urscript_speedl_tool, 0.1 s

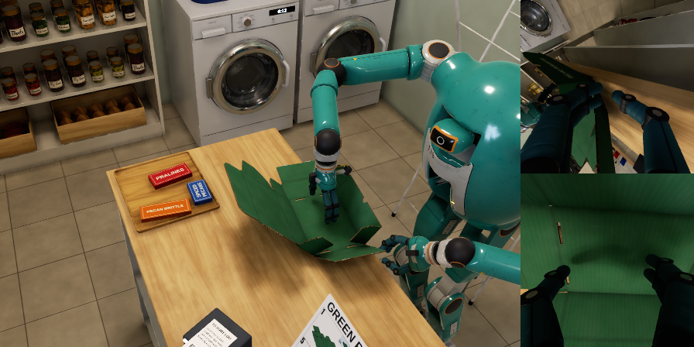R 187 1154 1198, 0 100 0, 36 0 -93, 108, tips 0 -63 146, 12 62 147, -12 62 147. L 351 1162 1007, -57 64 52, -3 61 -79, 13, tips 0 15 146, 12 -14 146, -12 -15 147. Base. Camera 2044, 0 65 76, 100 0 0

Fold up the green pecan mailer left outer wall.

speedl(in_tool([0.074, -0.082, -0.130, -0.40, -0.01, 0.00]), a=5) # right
rq_move(56) # right
set_thumb([0.000, 0.020, 0.000]) # right
set_index([0.000, -0.020, 0.000]) # right
set_middle([0.000, -0.015, 0.000]) # right
speedl(in_tool([0.074, -0.055, -0.120, -0.56, 0.19, -0.11]), a=5) # left
rq_move(206) # left
set_thumb([0.000, 0.051, 0.000]) # left
set_index([0.000, -0.052, 0.000]) # left
set_middle([0.000, -0.055, 0.000]) # left
set_base([0.000, 0.000, 0.00])
